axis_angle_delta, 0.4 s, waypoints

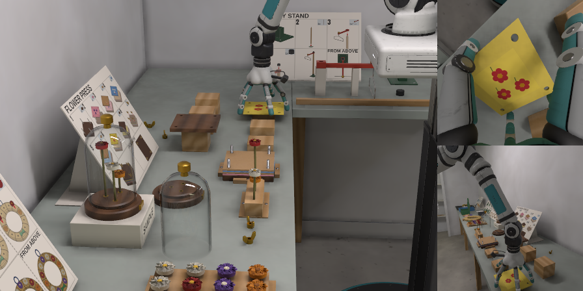R 476 -366 38, 0 0 -100, 100 0 0, 158, tips 0 -89 147, 112 -37 129, 52 72 147, -52 72 147, -111 -36 131. Base. Camera 409 1856 730, 9 -93 -35, -100 -9 -1

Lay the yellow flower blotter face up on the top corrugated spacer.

position: 0.0 0.0 0.0; rotation: -1.00 -0.06 0.00 0.1; gripper: 13.8; thumb: 0.0 0.5 0.1; index: 0.0 0.0 0.0; middle: -0.4 -0.6 0.0; ring: 0.4 -0.6 0.0; little: -0.2 -0.1 -0.3
